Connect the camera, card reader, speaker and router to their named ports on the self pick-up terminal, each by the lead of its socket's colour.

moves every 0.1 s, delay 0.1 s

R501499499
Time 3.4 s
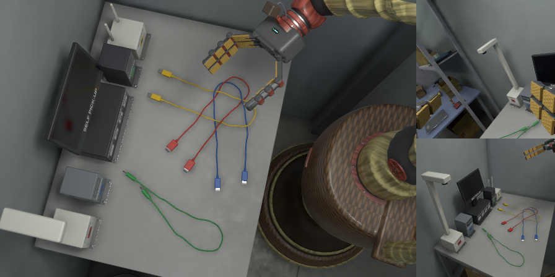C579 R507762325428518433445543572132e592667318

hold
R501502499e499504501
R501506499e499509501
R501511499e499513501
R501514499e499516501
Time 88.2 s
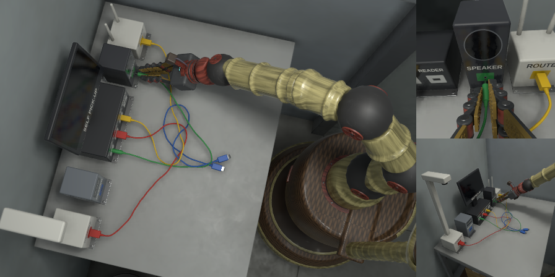C579 R453863367423561516521500598010e578759311

hold
hold
hold
hold
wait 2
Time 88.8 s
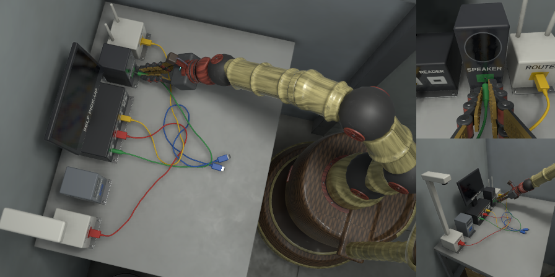C579 R453862367422561517521500598010e579759311

R502498500
R503498500
hold
hold
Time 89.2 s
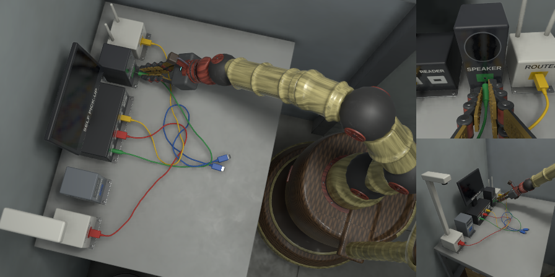C579 R454862367422561517521500598010e579758311

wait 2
R499498500
R498498500
R497499500
R497499501
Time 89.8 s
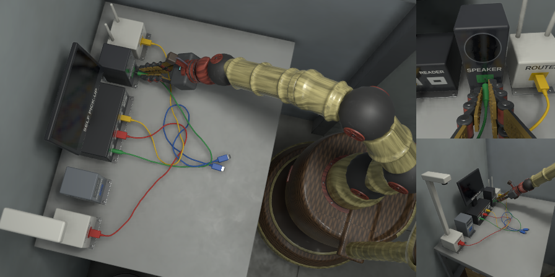C579 R453862367422561517521500598010e578759311

R498498501
R498497501
R497498501
R497498501
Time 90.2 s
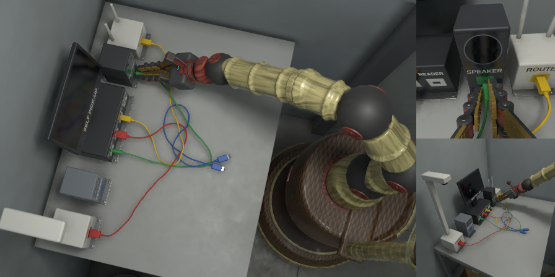C579 R452862367422561516521500598010e577759311

R501499500
R502498500
hold
hold
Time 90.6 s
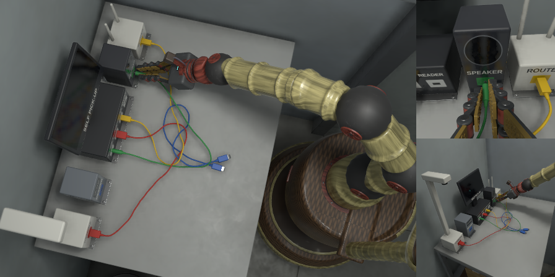C579 R451862367422561516521500598010e577759311

hold
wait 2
R502498500501501501500
R502499499501501502500
R500499500
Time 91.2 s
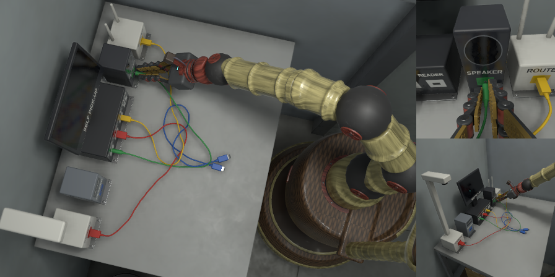C579 R452862367422560517521500598010e578759311

R498498501
R495499501
R493499502
R492500502
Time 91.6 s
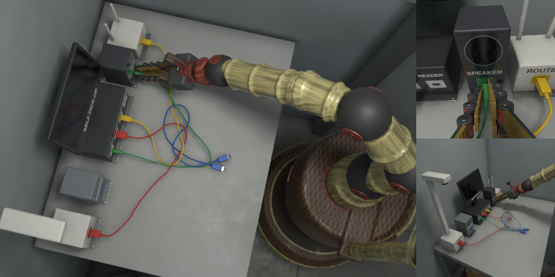C579 R451862367422560517522500598010e577760311

R491500503
R488500503
R486500504
R484501504
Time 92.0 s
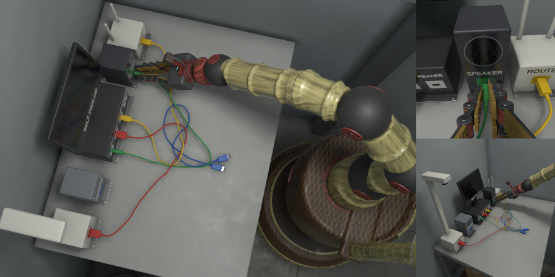C579 R451862367422560517522500598009e576760312

R482501505
R497501501500500500500
R497500501500500501500
hold
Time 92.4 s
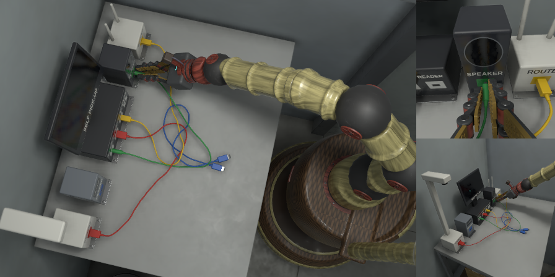C579 R451862367423561517522500598010e575759312

hold
hold
hold
R500500500501501503500
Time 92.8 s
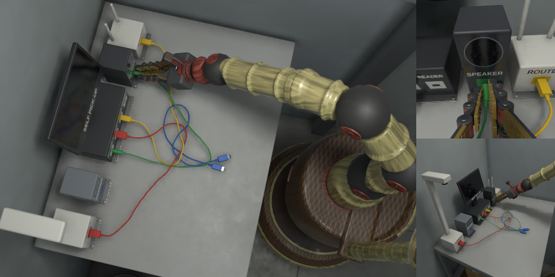C579 R451862367423561517522500598010e576759312

R502499500
hold
R502499500
hold
